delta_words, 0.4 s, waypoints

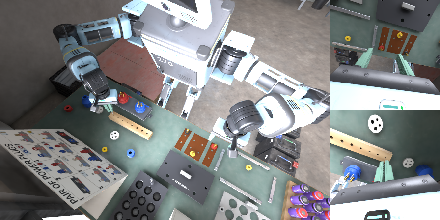R -250 658 415, 0 100 0, -99 0 -10, 3. L 236 580 219, -1 100 1, -86 -1 51, 68. Base. Camera 754, 3 85 53, 100 -3 0

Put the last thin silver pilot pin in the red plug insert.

R right 27 up 48 away 69 tipaway 0 close 3 L right 0 B500500500
